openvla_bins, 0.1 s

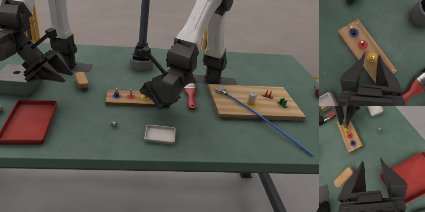R -294 -96 934, 63 73 27, -26 53 -81, 45. L -47 -60 1022, -53 38 76, 68 -34 65, 35. Camera 576, 7 -83 -56

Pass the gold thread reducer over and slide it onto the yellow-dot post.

128 128 128 128 128 128 153 140 119 123 127 123 123 146
